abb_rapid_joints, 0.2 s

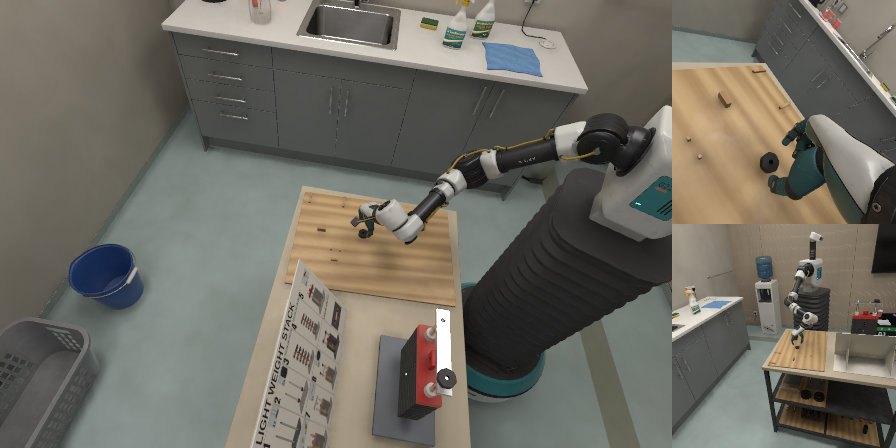R joints 1 47 77 15 -100 119, 274 -640 65, 0 0 -100, -62 -78 0, 33, tips 14 14 124, 15 80 126, 6 43 74, -10 40 66, -21 39 60. Torso joints 410. Base. Camera 971 -377 1048, -53 -29 -80, -56 83 7
MoveAbsJ [0.8,46.6,76.9,14.8,-99.8,118.7], vmax, fine, tool0;
g_MoveTo 32.7;
Set_thumb [14.3,13.8,124.1];
Set_index [15.4,79.9,125.6];
Set_middle [6.4,43.0,73.6];
Set_ring [-9.9,39.8,66.1];
Set_little [-21.5,38.7,59.8];
Set_torso [409.7];
Set_base [0.0,0.0,0.0];

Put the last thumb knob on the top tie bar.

MoveAbsJ [2.0,44.4,73.2,12.2,-97.1,117.8], vmax, fine, tool0;
g_MoveTo 32.8;
Set_thumb [13.6,13.0,124.0];
Set_index [15.8,80.5,125.5];
Set_middle [6.4,43.2,73.5];
Set_ring [-9.9,39.7,66.0];
Set_little [-21.2,38.7,59.8];
Set_base [0.1,0.0,0.0];
